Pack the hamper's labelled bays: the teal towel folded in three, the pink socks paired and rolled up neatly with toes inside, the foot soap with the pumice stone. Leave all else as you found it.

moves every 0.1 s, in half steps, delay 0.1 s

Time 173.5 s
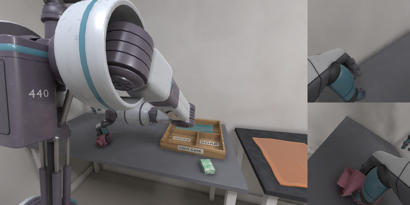C518 R406641471501600500414500551021t521530654i530572655m506572655e535577417 L368613550504599513470514406037t522471653i530413655m506413654e287522437

R500502500m500494500
Rm500494499
Rm500493499
Ri500499500m500493499
Rm500493499
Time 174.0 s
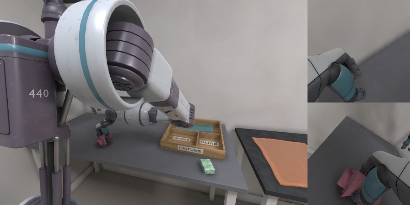C518 R406641471501600500414500551020t521529654i530573655m505567656e534577417 L368613550504599513470514406037t522471653i530413655m506413654e287522437

Rt501509498i500497499m501497498
Rt501513498i500494499m501497498
R500498500t501517497i500492498m501496497
R501482498
R503460499m500494497
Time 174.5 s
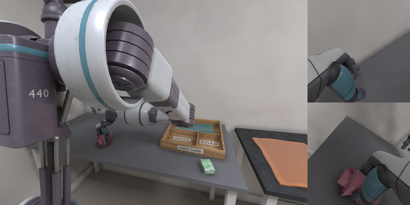C518 R406640471501600500414500551016t522532654i530571655m506567655e535577418 L368613550504599513470514406037t522471653i530413655m506413654e287522437

R504436500i500493498
R506418499t500514497
R511412497m501493498
R518416497e525456516
R536424499t501515497e538452507
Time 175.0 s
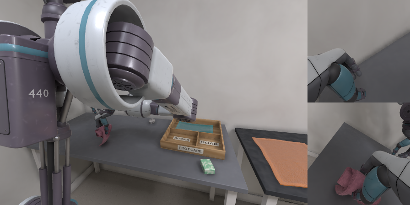C518 R408620471500600501414500551015t521532654i530570655m506566656e539569421 L368613550504599513470514406037t522471653i530413655m506413654e287522437

R556438497497498501500i499493498e553454495
R579458498497496501500
R595474498500496500500m500493497
R604488499500496500500t501516497
R606496500498496499500
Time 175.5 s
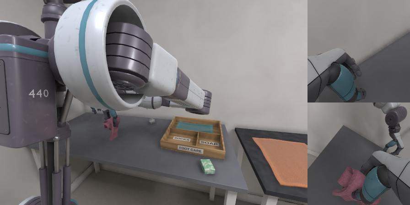C518 R429610470500600501413500549015t521532654i529570655m505566656e557559414 L368613550504599513470514406037t522471653i530413655m506413654e287522437

R607500499498496499500i500492498m501492497
R607500499498494499500i500492497e572464441
R607500499t501517496i500491497e568464441
R606500500498496499500e562466439
R605502498498496499500e556470436
